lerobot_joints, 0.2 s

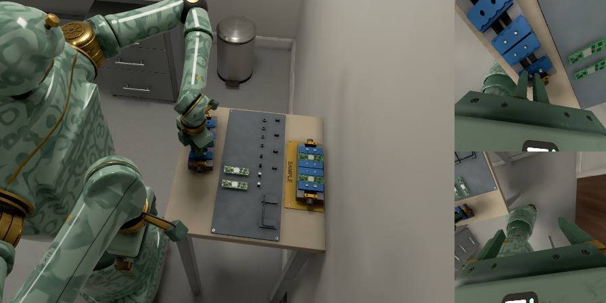R joints 136 54 -96 125 -99 120 -148, 348 -212 1155, 0 0 -100, 0 -100 0, 110. L joints 101 43 -109 129 108 -90 159, 366 160 906, 0 0 -100, 73 -69 0, 12. Torso joints 308. Base. Camera 525 -419 1804, -6 55 -83, 99 13 1
{"right_j1.pos": 135.7, "right_j2.pos": 53.6, "right_j3.pos": -95.6, "right_j4.pos": 125.3, "right_j5.pos": -98.6, "right_j6.pos": 120.1, "right_j7.pos": -148.2, "right_grip.pos": 100, "left_j1.pos": 101.3, "left_j2.pos": 43.4, "left_j3.pos": -108.9, "left_j4.pos": 128.8, "left_j5.pos": 107.5, "left_j6.pos": -89.9, "left_j7.pos": 159.4, "left_grip.pos": 11, "t1.pos": 308.0, "forward.pos": 0.0, "left.pos": 0.0, "turn_left.pos": 0.0}

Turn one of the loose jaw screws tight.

{"right_j1.pos": 135.7, "right_j2.pos": 53.6, "right_j3.pos": -95.6, "right_j4.pos": 125.3, "right_j5.pos": -98.6, "right_j6.pos": 120.1, "right_j7.pos": -148.2, "right_grip.pos": 100, "left_j1.pos": 101.1, "left_j2.pos": 43.3, "left_j3.pos": -109.0, "left_j4.pos": 129.0, "left_j5.pos": 106.8, "left_j6.pos": -89.8, "left_j7.pos": 159.8, "left_grip.pos": 11, "t1.pos": 308.0, "forward.pos": -0.1, "left.pos": 0.0, "turn_left.pos": 0.0}
